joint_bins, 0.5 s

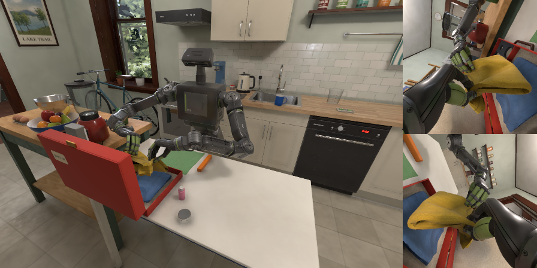R joints 56 51 -54 95 120 -44 -90, 542 -123 983, 54 44 -72, -19 89 41, 1, tips 16 36 124, 22 53 126, 2 51 127, -12 48 122, -28 49 109. L joints 49 28 -42 96 86 -51 -67, 545 -2 982, 53 -44 -73, 18 90 -41, 1, tips 17 -37 124, 22 -54 126, 9 -53 126, -13 -48 122, -28 -49 109. Torso joints 399. Base. Camera 1090 490 1469, -81 -37 -45, -42 91 1

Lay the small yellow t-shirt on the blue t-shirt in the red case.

119 125 130 123 129 129 118 0 128 128 128 128 128 128 128 128 128 128 128 128 128 128 128 121 127 127 124 129 132 118 0 128 128 128 128 128 128 128 128 128 128 128 128 128 128 128 128 128 128 128
